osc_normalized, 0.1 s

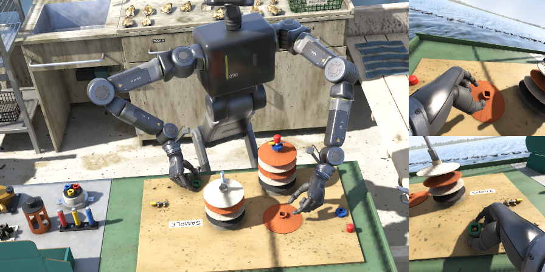R 293 -305 23, 43 52 -74, 78 -63 1, 29, tips 16 16 124, 16 78 125, 6 44 74, -10 40 66, -21 39 60. L 586 -39 64, -18 -74 -65, -97 24 0, 24, tips 15 -20 124, 15 -74 125, 7 -43 75, -10 -41 66, -21 -39 60. Base. Camera 1807 -693 1538, -74 22 -64, 34 94 -8

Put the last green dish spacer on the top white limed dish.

[0.000, 0.000, 0.000, 0.000, 0.000, 0.000, 0.50, 0.003, 0.016, 0.000, 0.002, -0.015, 0.000, 0.000, 0.000, 0.000, 0.000, 0.000, 0.000, 0.000, 0.000, 0.000, 0.000, 0.000, 0.000, 0.000, 0.000, 0.000, 0.50, 0.000, 0.000, 0.000, 0.000, 0.000, 0.000, 0.000, 0.000, 0.000, 0.000, 0.000, 0.000, 0.000, 0.000, 0.000, 0.000, 0.000, 0.000]
